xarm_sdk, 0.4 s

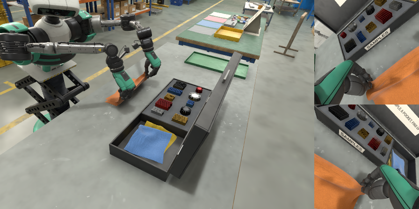R 634 -122 60, -28 0 -96, 96 0 -28, 0, tips 16 41 125, 25 51 126, 6 49 125, -10 43 56, -22 42 51. L 633 119 61, -29 1 -96, -96 0 29, 0, tips 16 -40 125, 24 -51 126, 6 -47 125, -10 -43 56, -22 -41 51. Base. Camera 1073 -747 588, -31 74 -60, 89 45 8
right.set_servo_cartesian([634.3, -121.9, 60.2, -163.8, 0.0, 90.0])
right.set_gripper_position(0)
right.move_thumb(16.4, 40.6, 124.9)
right.move_index(25.1, 50.9, 125.9)
right.move_middle(6.5, 49.5, 125.5)
right.move_ring(-9.8, 42.7, 55.7)
right.move_little(-21.9, 41.7, 50.7)
left.set_servo_cartesian([633.2, 118.7, 60.7, 163.2, 0.6, -90.0])
left.set_gripper_position(0)
left.move_thumb(16.2, -39.7, 124.8)
left.move_index(23.7, -50.9, 125.7)
left.move_middle(6.2, -46.9, 125.2)
left.move_ring(-10.1, -42.7, 56.0)
left.move_little(-21.8, -41.4, 51.0)
base.move(0.0, 0.0, 0.0)

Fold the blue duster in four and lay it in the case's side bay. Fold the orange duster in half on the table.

right.set_servo_cartesian([664.6, -121.8, 34.1, -159.8, -0.2, 89.5])
right.set_gripper_position(1)
right.move_thumb(19.2, 76.5, 106.3)
right.move_index(17.4, 31.4, 116.4)
right.move_middle(4.2, 33.8, 115.9)
right.move_ring(-10.1, 42.4, 56.3)
right.move_little(-21.3, 41.1, 51.2)
left.set_servo_cartesian([663.8, 118.7, 34.1, 159.2, 0.7, -90.1])
left.move_thumb(19.4, -75.2, 106.0)
left.move_index(18.5, -33.8, 117.2)
left.move_middle(3.8, -30.9, 114.7)
left.move_ring(-10.6, -42.2, 56.4)
left.move_little(-21.1, -40.5, 51.8)
base.move(0.0, 0.1, 0.0)
